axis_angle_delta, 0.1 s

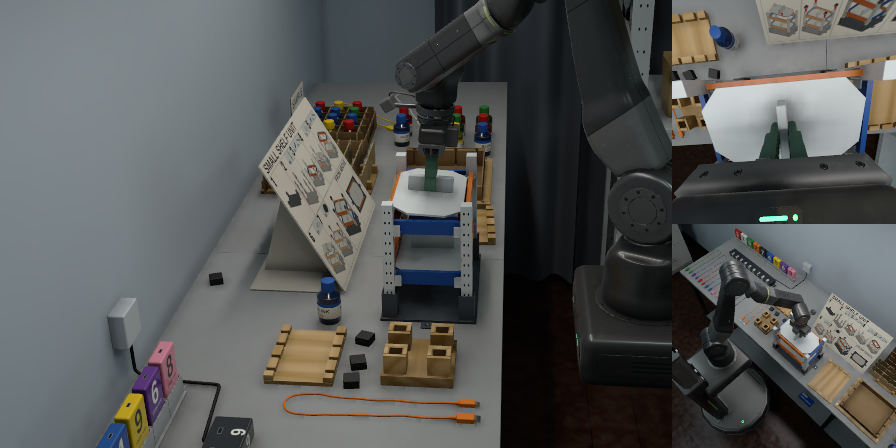R 430 -249 221, 7 3 -100, 0 -100 -3, 11. Base. Camera 283 1454 936, 17 -89 -42, -98 -17 -5

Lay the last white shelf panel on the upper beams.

position: -0.3 -0.3 -0.2; rotation: -0.36 0.81 0.46 0.1; gripper: 0.0
base: 0.0 0.0 0.0
